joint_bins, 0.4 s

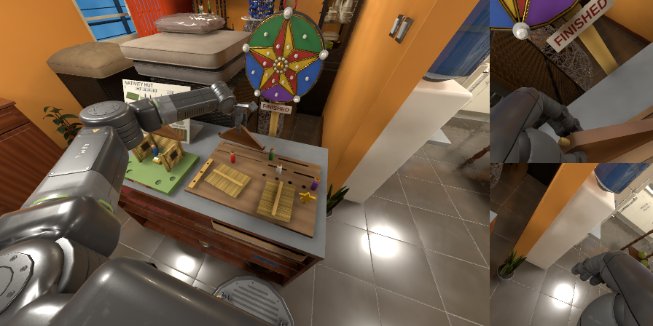R joints 7 117 24 107 -75 77 -143, 382 -397 461, 0 0 -100, 98 -17 0, 96, tips 15 -12 123, 21 106 124, 4 106 125, -13 107 122, -28 104 102. L joints 89 42 -92 75 65 -55 41, 647 258 177, 3 0 -100, -100 2 -3, 11, tips 15 -33 125, 25 -58 126, 7 -59 125, -9 -40 58, -21 -39 53. Torso joints 336. Base. Head 20 46. Camera 74 27 607, 64 24 -73, 34 -94 -1

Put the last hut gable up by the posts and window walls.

128 128 128 128 128 128 128 255 128 128 128 128 128 128 128 128 128 128 128 128 128 128 128 135 134 123 140 129 125 134 0 128 128 128 128 128 128 128 128 128 128 127 127 128 128 128 128 128 128 128 128 128
